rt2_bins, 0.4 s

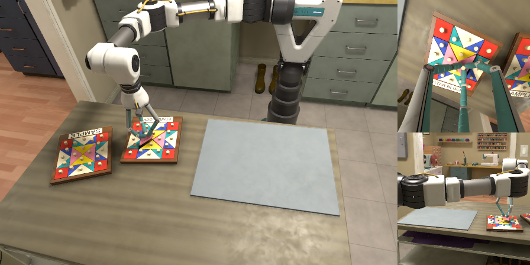R 561 -507 56, -1 0 -100, 5 -100 0, 7, tips 0 -11 198, 8 5 199, -8 5 199. Base. Camera 1143 -126 758, -65 -21 -73, -23 97 -7

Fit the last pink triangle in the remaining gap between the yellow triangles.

0 128 125 127 128 128 132 255 128 128 128 128 128 128 128 128 128 128 128 128
